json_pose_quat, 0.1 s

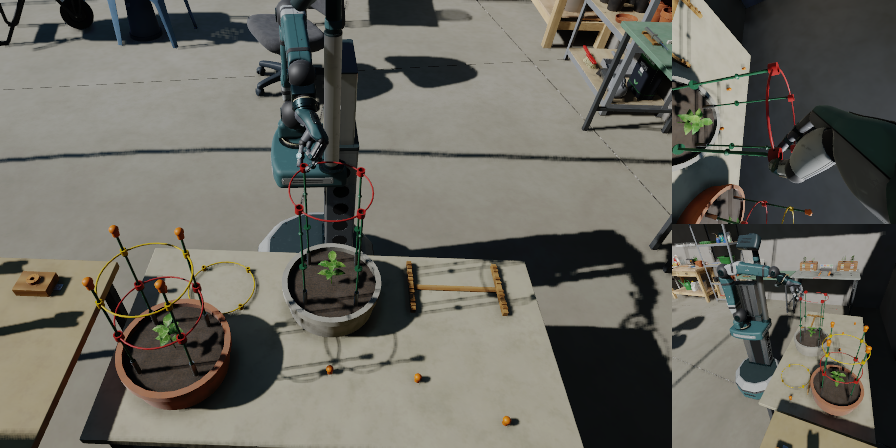R 27 500 1130, 39 45 -80, -65 76 10, 7, tips 15 32 124, 15 63 125, 7 45 63. Base. Camera 7 1488 1911, -5 -70 -71, -100 5 2
{"arm": {"position": [0.027, 0.500, 1.130], "rotation": [0.272, -0.313, 0.897, 0.153], "gripper": 0.007, "thumb": [0.015, 0.032, 0.124], "index": [0.015, 0.063, 0.125], "middle": [0.007, 0.045, 0.063]}, "base": [0.000, 0.000, 0.000]}

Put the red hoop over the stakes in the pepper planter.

{"arm": {"position": [0.027, 0.499, 1.122], "rotation": [0.272, -0.313, 0.897, 0.155], "gripper": 0.000, "thumb": [0.018, 0.043, 0.121], "index": [0.018, 0.051, 0.121]}}
